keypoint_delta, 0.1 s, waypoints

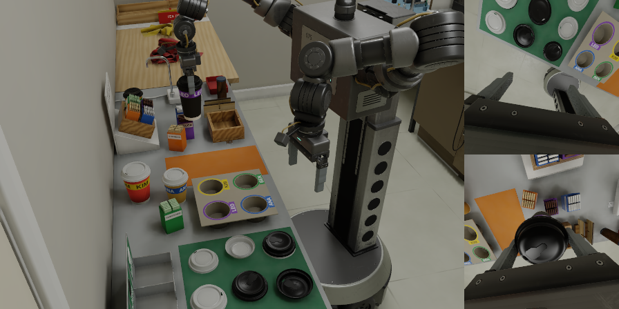R -174 712 1470, 0 100 1, -21 -1 98, 91. L 157 674 884, 0 100 0, -41 0 91, 110. Base. Camera 955, -2 57 82, 100 3 0

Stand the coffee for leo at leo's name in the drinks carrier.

R507498476500499503500501494 L500500501 B500500500
